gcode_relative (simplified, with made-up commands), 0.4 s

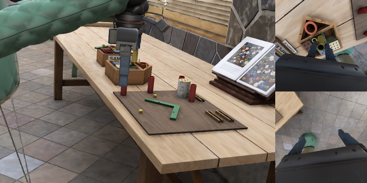R 639 -539 1076, 0 0 -100, 0 -100 0, 110. L 665 459 967, 1 0 -100, -35 -94 0, 27. Camera 662 -1408 1310, 1 95 -30, 100 1 9

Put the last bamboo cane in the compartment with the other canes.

T1 G91 G1 X0.1 Y0.2 Z0.0
T2 G91 G1 X-1.3 Y4.3 Z-2.0 A0.0 B0.0 C0.0 S22.0
